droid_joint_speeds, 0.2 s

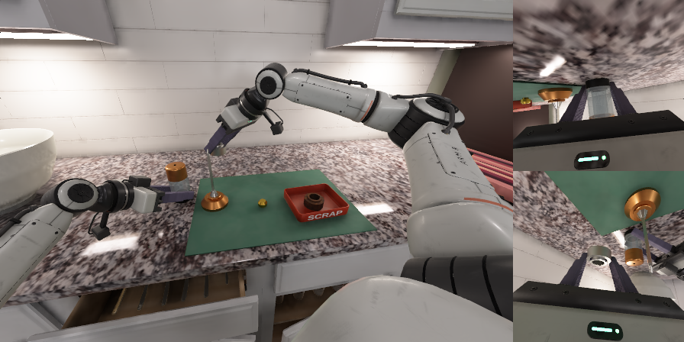R joints 133 69 -116 99 95 -59 16, 591 -360 146, 69 17 -71, -24 97 0, 54. L joints 72 -8 -57 50 82 -49 -34, 619 -238 20, 25 -83 -50, 96 29 0, 52. Torso joints 269. Base. Head -46 29. Camera 133 -65 351, 61 -63 -48, -72 -70 0

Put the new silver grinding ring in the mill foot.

[0.26, -0.14, 0.29, 0.03, 0.14, -0.49, 0.19, 0.68, 0.00, 0.00, 0.00, 0.01, 0.00, 0.00, 0.00, 0.68, 0.000, 0.000, 0.000, 0.00, 0.00, 0.00]
